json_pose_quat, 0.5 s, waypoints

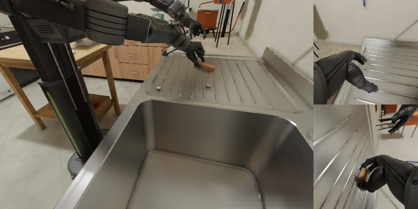R 615 92 954, 64 -20 -74, 29 96 -1, 27, tips 10 16 104, 28 53 104, 4 59 105, -8 34 51, -18 33 46. L 589 331 1023, 32 -56 -77, -87 -50 0, 71, tips 13 2 104, 20 -81 105, 6 -80 106, -8 -34 55, -18 -33 50. Camera 592 -592 1203, -21 78 -58, 97 25 -2
{"right": {"position": [0.615, 0.092, 0.954], "rotation": [0.354, 0.134, 0.924, -0.055], "gripper": 0.027, "thumb": [0.010, 0.016, 0.104], "index": [0.028, 0.053, 0.104], "middle": [0.004, 0.059, 0.105], "ring": [-0.008, 0.034, 0.051], "little": [-0.018, 0.033, 0.046]}, "left": {"position": [0.589, 0.331, 1.023], "rotation": [0.172, 0.813, -0.472, 0.294], "gripper": 0.071, "thumb": [0.013, 0.002, 0.104], "index": [0.020, -0.081, 0.105], "middle": [0.006, -0.080, 0.106], "ring": [-0.008, -0.034, 0.055], "little": [-0.018, -0.033, 0.050]}}

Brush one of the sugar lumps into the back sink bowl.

{"right": {"position": [0.616, 0.051, 0.948], "rotation": [0.359, -0.001, 0.933, -0.002], "gripper": 0.013, "thumb": [0.020, 0.062, 0.081], "index": [0.017, 0.033, 0.096], "middle": [0.005, 0.036, 0.094], "ring": [-0.008, 0.034, 0.048], "little": [-0.018, 0.035, 0.043]}, "left": {"middle": [0.006, -0.081, 0.106]}}
